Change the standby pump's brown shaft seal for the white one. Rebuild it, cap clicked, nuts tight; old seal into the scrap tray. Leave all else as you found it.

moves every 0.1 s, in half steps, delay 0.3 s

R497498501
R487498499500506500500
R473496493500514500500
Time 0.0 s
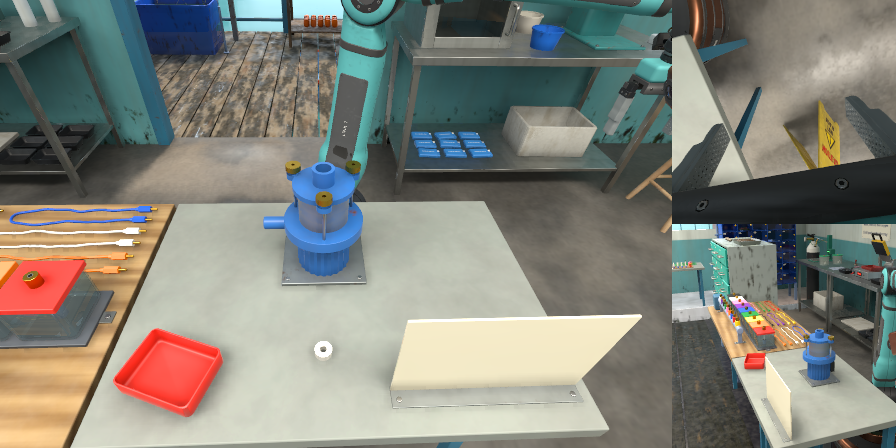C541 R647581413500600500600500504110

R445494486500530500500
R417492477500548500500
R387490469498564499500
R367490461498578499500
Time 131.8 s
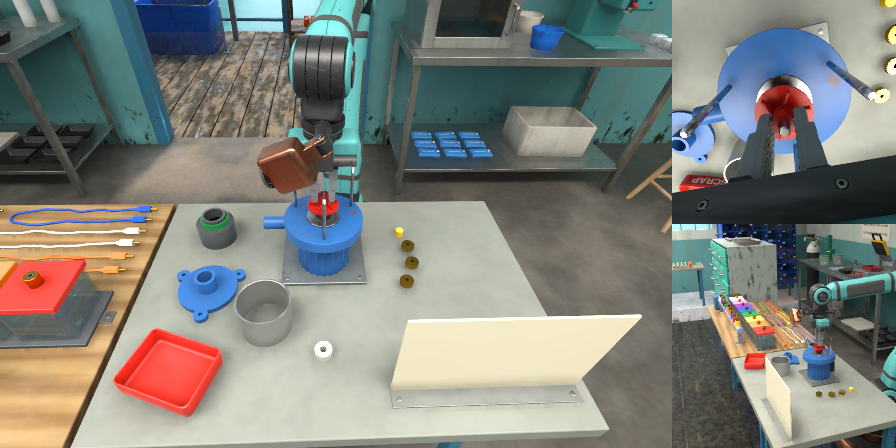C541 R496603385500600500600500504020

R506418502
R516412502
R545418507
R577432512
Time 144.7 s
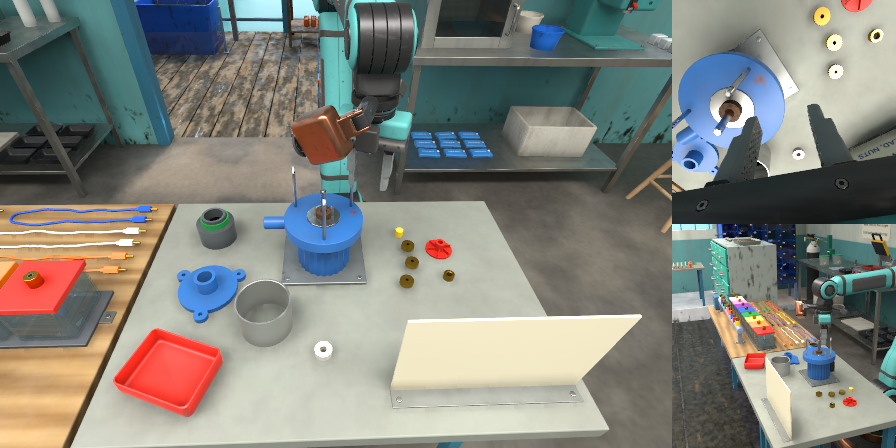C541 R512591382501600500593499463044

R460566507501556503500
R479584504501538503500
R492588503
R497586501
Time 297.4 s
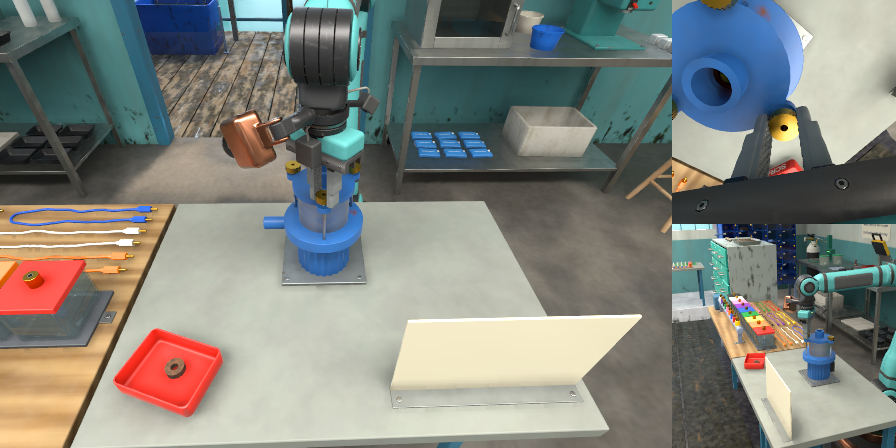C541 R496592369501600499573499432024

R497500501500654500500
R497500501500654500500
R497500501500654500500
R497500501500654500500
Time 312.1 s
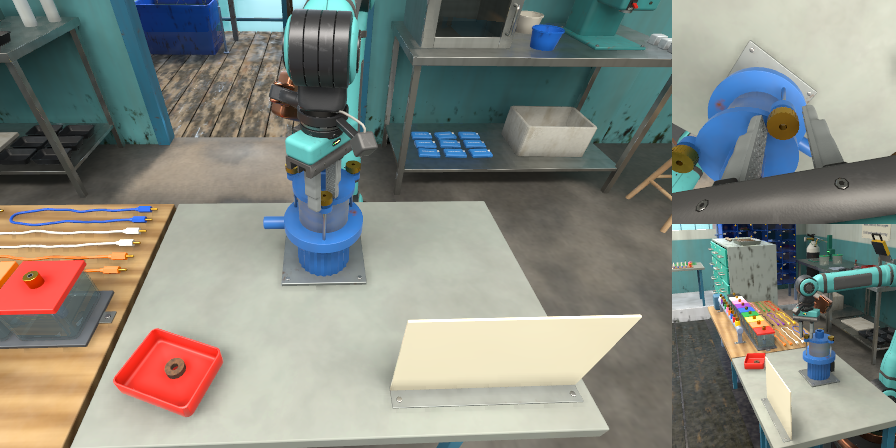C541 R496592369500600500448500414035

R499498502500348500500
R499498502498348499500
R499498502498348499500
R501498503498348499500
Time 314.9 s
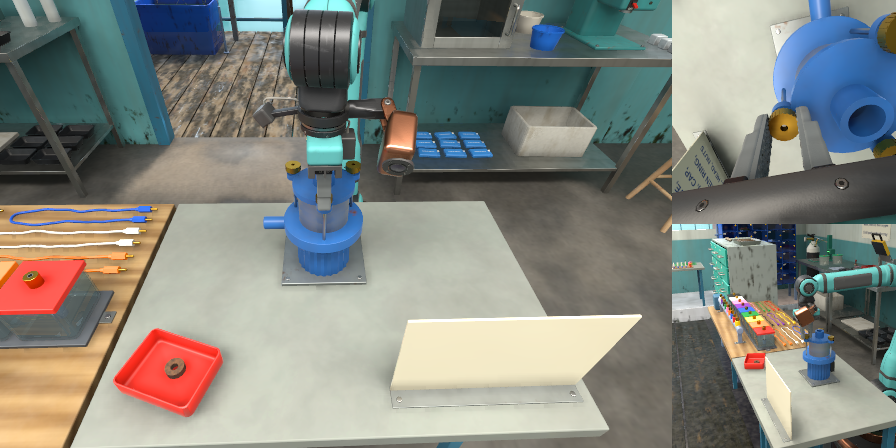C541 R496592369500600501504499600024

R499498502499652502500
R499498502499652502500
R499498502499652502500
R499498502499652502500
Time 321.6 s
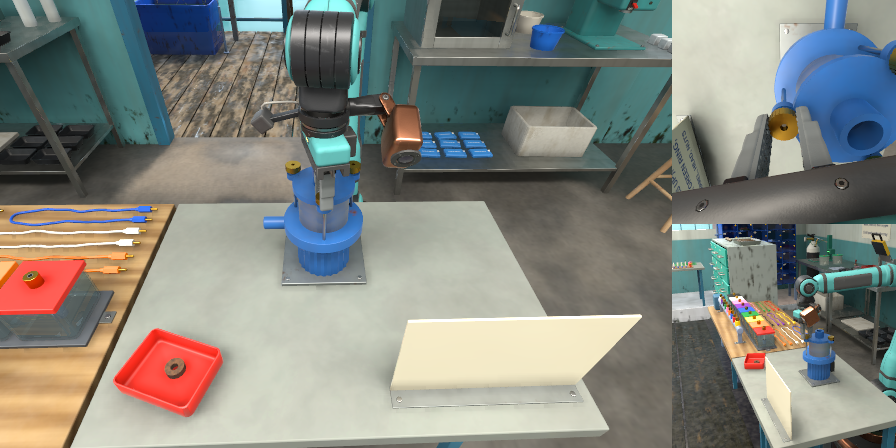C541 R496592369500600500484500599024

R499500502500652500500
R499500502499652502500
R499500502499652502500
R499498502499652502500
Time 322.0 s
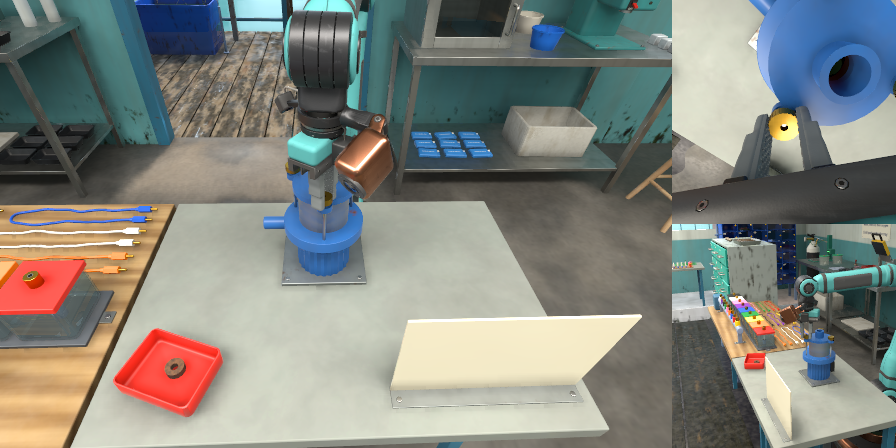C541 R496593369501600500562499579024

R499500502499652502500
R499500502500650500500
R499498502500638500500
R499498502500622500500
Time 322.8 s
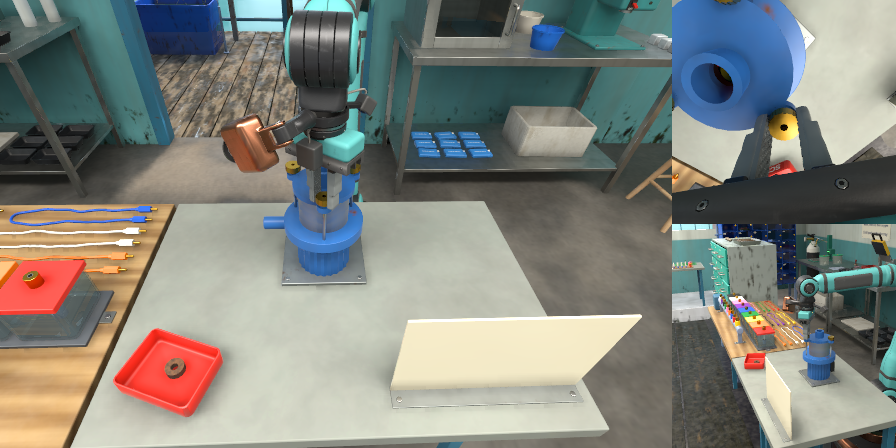C541 R496593369500600499579499438024

R499498502502582501500
R499498502500564500500
R499498502500548500500
R499498502500484500500
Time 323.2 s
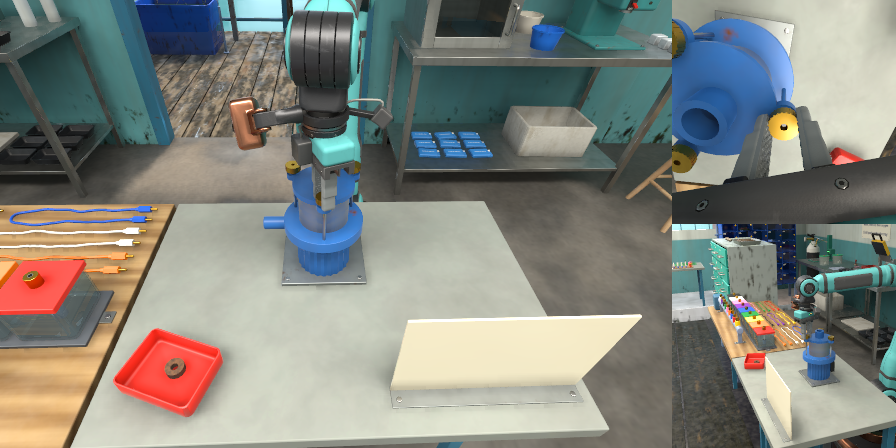C541 R496593369500600500535500406024

R501498503500472500500
hold
R501498503
hold
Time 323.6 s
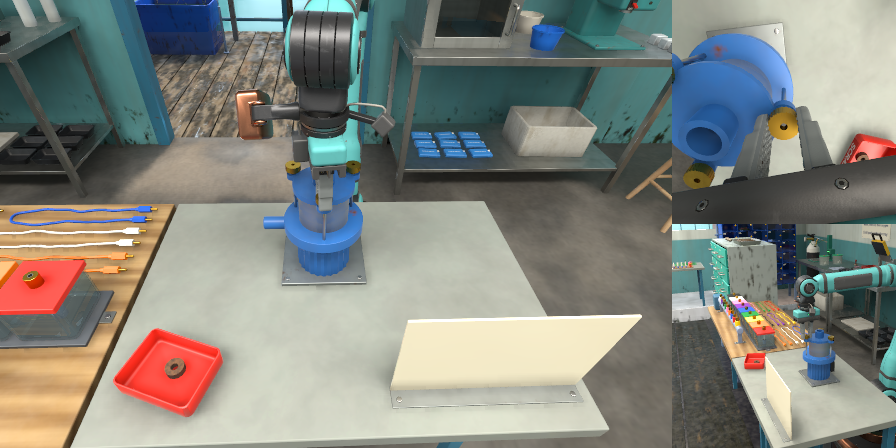C541 R496593369500600500520500402024

R501498503500494500515
hold
hold
hold
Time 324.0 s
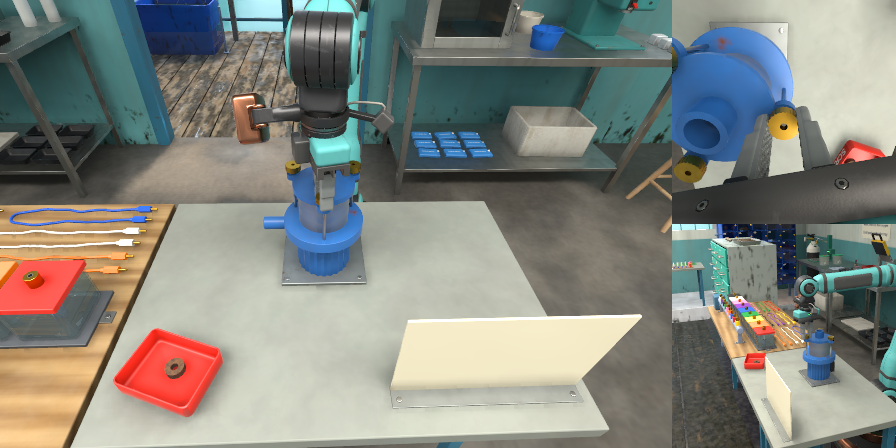C541 R496593369500600500528500404024

R499488502
R499470502
R499448502500486500500
R498426504500460500500
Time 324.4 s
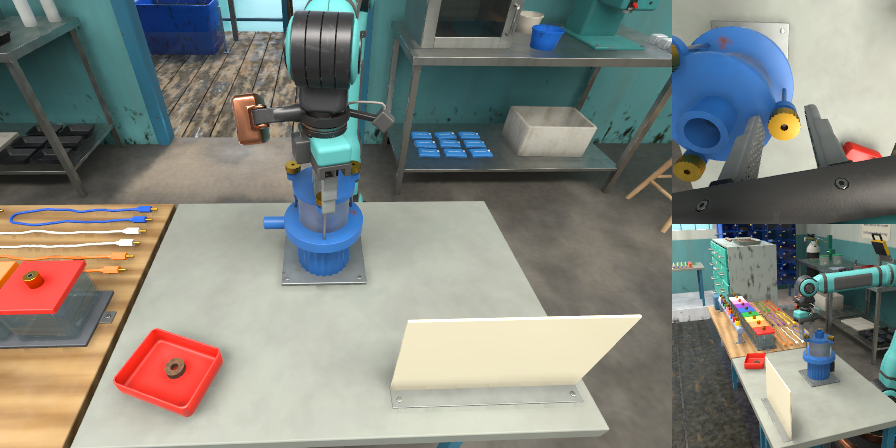C541 R496593369500600500530500404039

R491420518500432500500
R475426540498412499500
R461448564498400499500
R448472585498392499500
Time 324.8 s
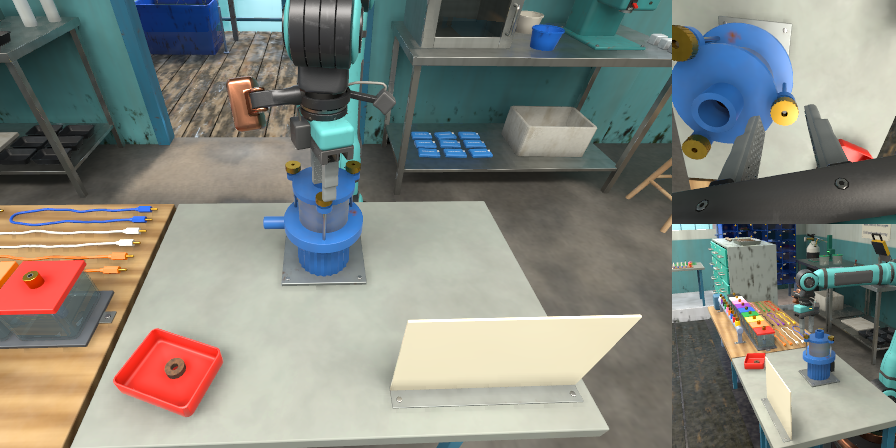C541 R496585369500600500540500408039

R442496593500386500500
R442520593500384500500
R448542585500386500500
R463562563499400502500
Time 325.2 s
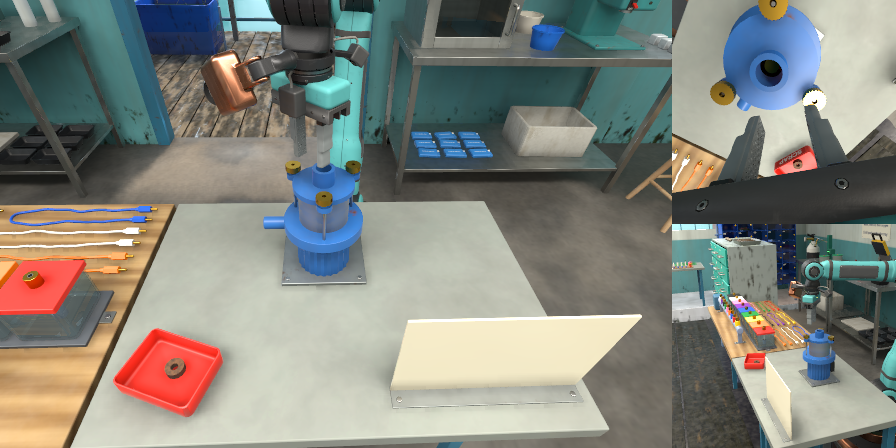C541 R490577379501600499582499442039

R478570538499420502500
R491566518499448502500
R495554507
R498534504
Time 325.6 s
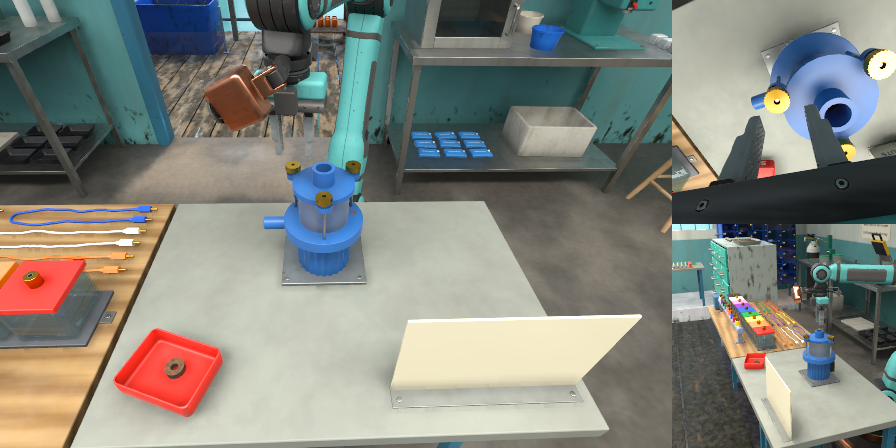C541 R483582390501600500600499492039

hold
hold
hold
hold
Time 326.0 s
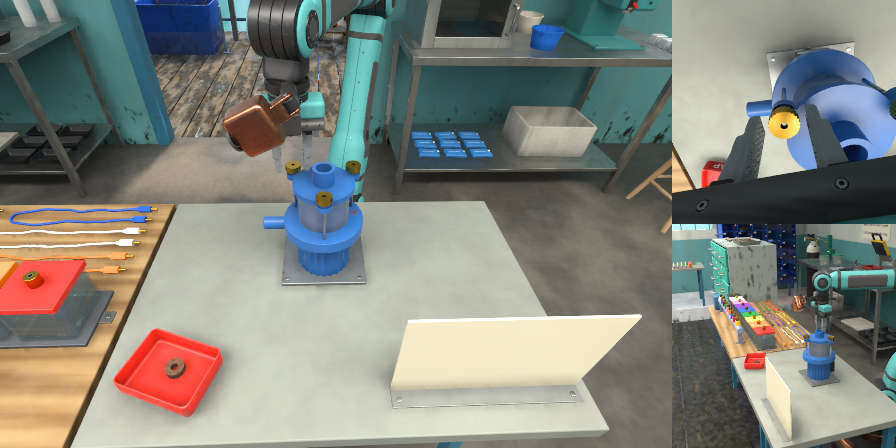C541 R482592392500600500599500515039

R500498500500500500476
hold
hold
hold
R500498500500518500500
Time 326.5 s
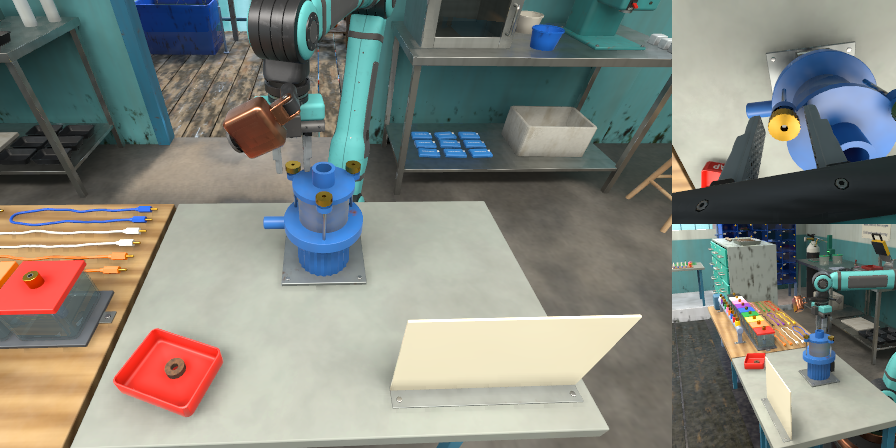C541 R482592392500600500599500515029

R500498500500548500500
R500498500500576500500
R500500500500594500500
R500500500500600500500
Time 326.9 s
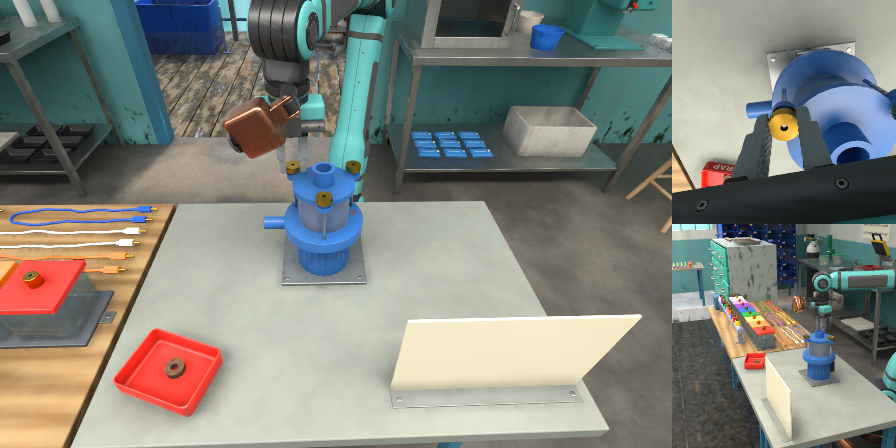C541 R482592392500600500599500513024

R500500500500602500500
R500500500500602500500
R500500500500604500500
R499500502500594500500
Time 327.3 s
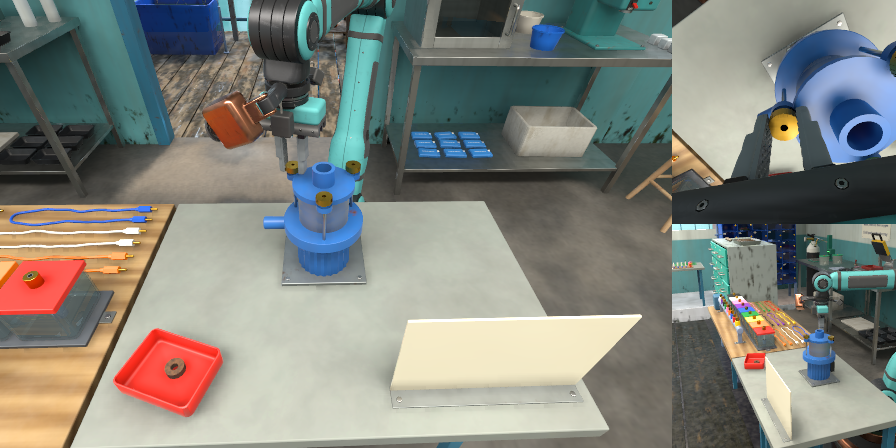C541 R482592392500600500595500469024

R499498502500500500500
hold
hold
hold
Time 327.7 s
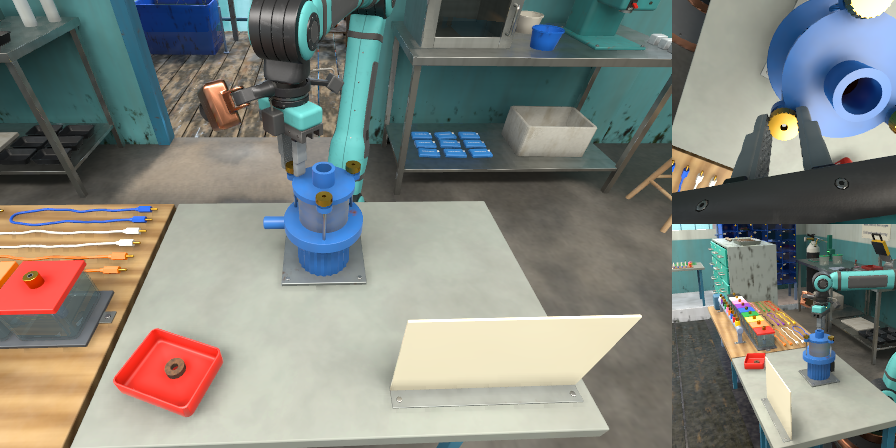C541 R482592392500600499566500425024

hold
R499498502500494500515
hold
hold
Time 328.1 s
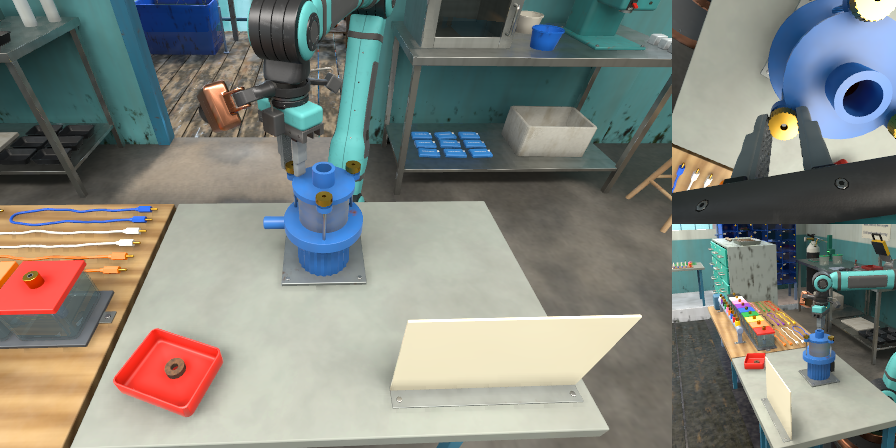C541 R482592392500600500573500432024

hold
R502496501500498500500
R502484501500492500500
R501468503500484500500
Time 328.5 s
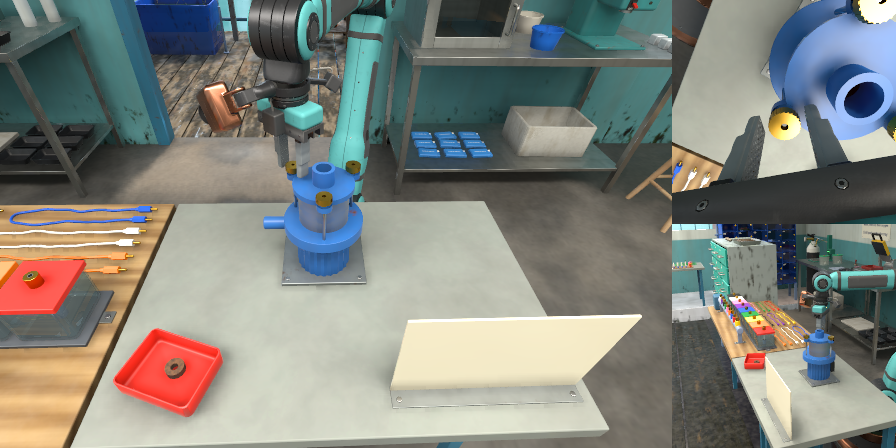C541 R482592392500600500575500434039

R501446503500472500500
R502428505500462500500
R513416516500452500500
R523408529500446500500
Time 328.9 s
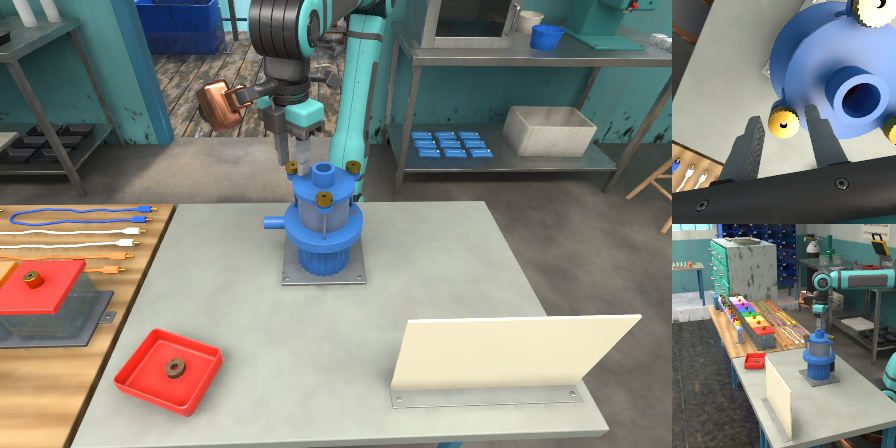C541 R482591392500600500577500436039

R539400548500438500500
R548396561500432500540
R553398565501432498540
R548408561501438498540
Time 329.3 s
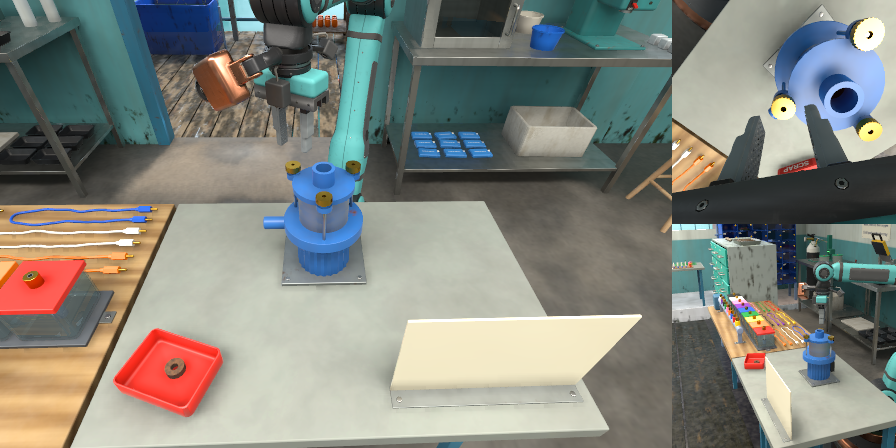C541 R483579394500600500590500456039

R539428548501452498540
R527448535501464498524
R516470519
R507484509
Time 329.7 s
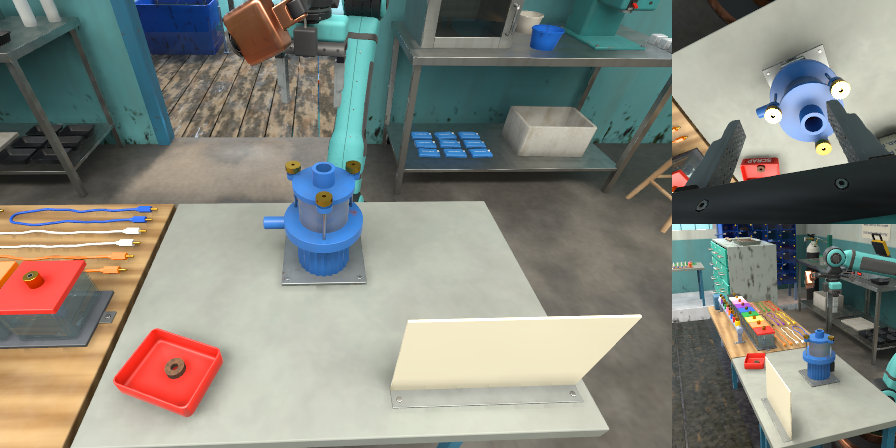C541 R491563403500600500600500491086

R503494503
hold
R500500500500500500500
R500500500
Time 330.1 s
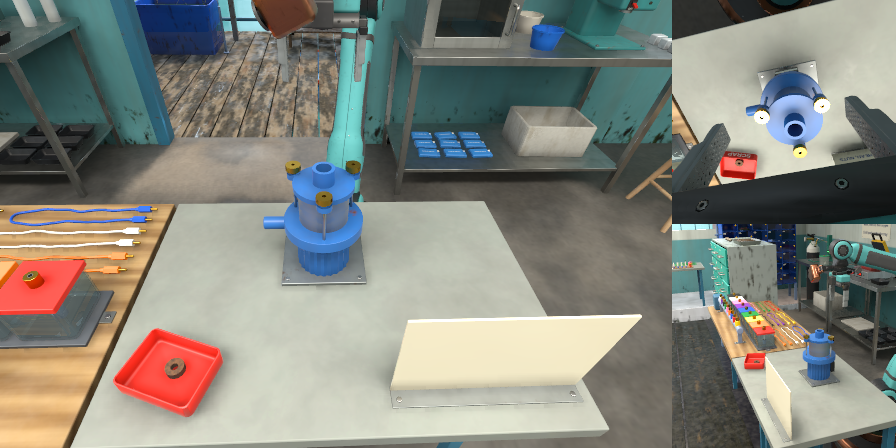C541 R495557407500600500600500506110

hold
hold
hold
hold
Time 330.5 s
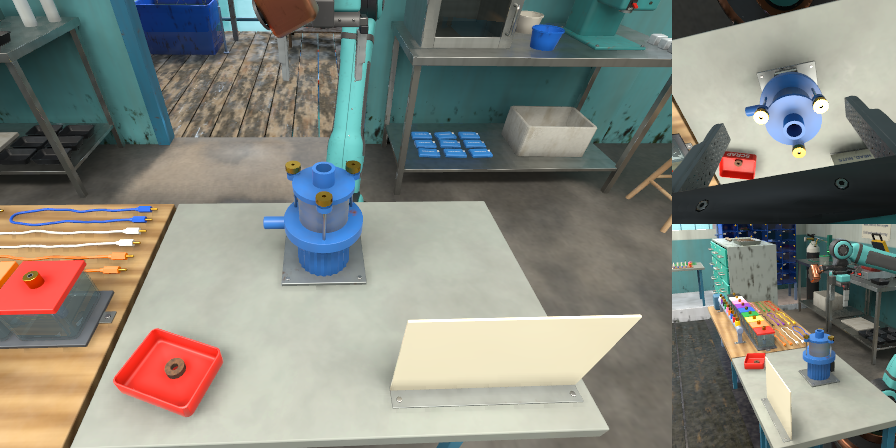C541 R495557407500600500600500507110

hold
hold
hold
hold
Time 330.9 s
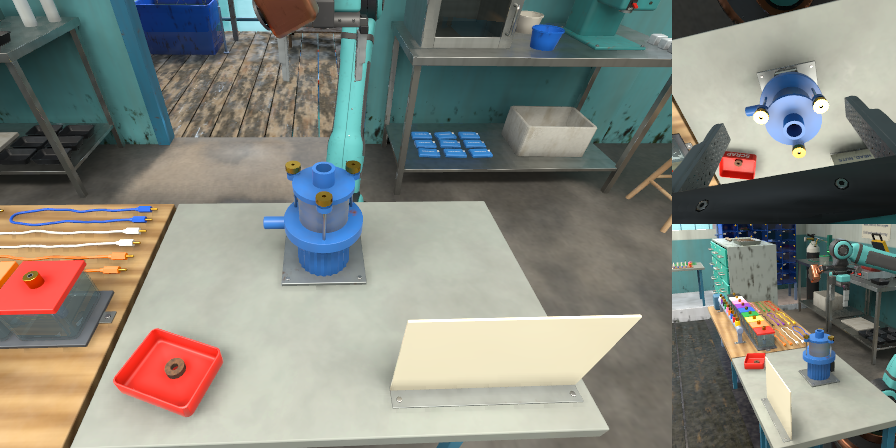C541 R495557407500600500600500507110

done
